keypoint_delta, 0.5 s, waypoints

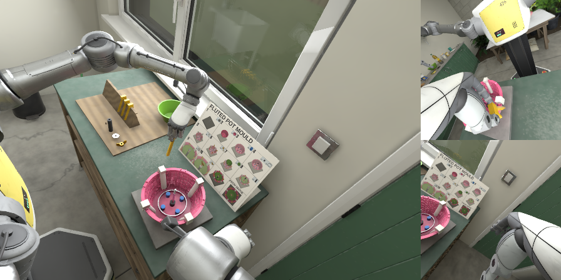R 136 534 170, 0 100 0, 79 0 62, 104, tips 9 -10 133, 25 112 135, 6 113 135, -11 113 131. L -6 628 623, -1 100 1, 36 0 93, 10, tips 15 -32 134, 17 -68 136, 7 -48 68, -11 -47 60. Base. Camera 867, 15 70 70, 98 -22 0

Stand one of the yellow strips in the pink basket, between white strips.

R500500500500500500500500500m500500500 L556535431495499492509499509t505463484i506537482m500500500r500500500
